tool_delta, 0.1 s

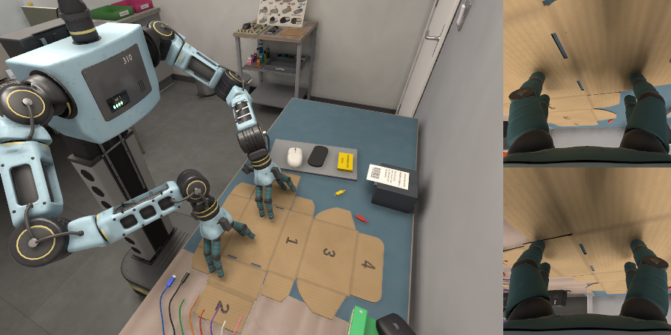R -89 645 381, 33 91 -24, 59 0 81, 112, tips 18 -65 132, 19 66 131, -19 66 131, -19 -66 131. L 47 645 554, 33 91 -25, 59 1 81, 112, tips 18 66 131, 19 -65 132, -19 -66 131, -19 66 131. Base. Camera 1467, -4 67 74, 100 6 0

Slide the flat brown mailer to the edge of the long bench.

R518495495500500501500t501501500i500499500r500500500 L515495497500501501499t500500500i500502500m500500500 B500500500
